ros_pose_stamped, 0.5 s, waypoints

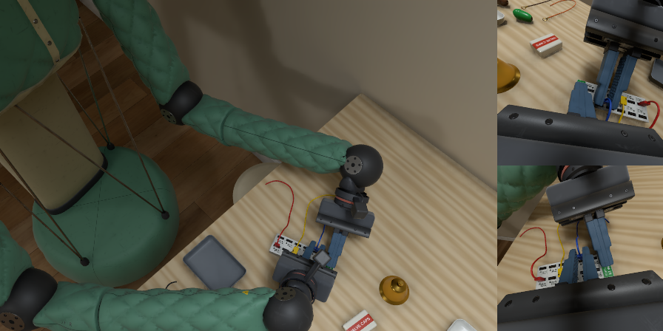R 798 104 42, -18 80 -57, 98 22 0, 10. L 837 107 29, 25 -78 -57, -95 -30 -1, 0. Camera 904 -238 1025, -30 37 -88, 80 61 -2
right_pose: {position: {x: 0.7984, y: 0.1039, z: 0.0421}, orientation: {x: -0.555, y: -0.690, z: -0.290, w: 0.363}}
right_gripper: {position: 0.0098}
left_pose: {position: {x: 0.8369, y: 0.1074, z: 0.0287}, orientation: {x: 0.714, y: -0.524, z: 0.377, w: 0.273}}
left_gripper: {position: 0.0000}

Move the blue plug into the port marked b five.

right_pose: {position: {x: 0.8011, y: 0.0911, z: 0.0416}, orientation: {x: -0.556, y: -0.690, z: -0.290, w: 0.363}}
right_gripper: {position: 0.0000}
left_pose: {position: {x: 0.8366, y: 0.1070, z: 0.0231}, orientation: {x: 0.716, y: -0.525, z: 0.372, w: 0.271}}
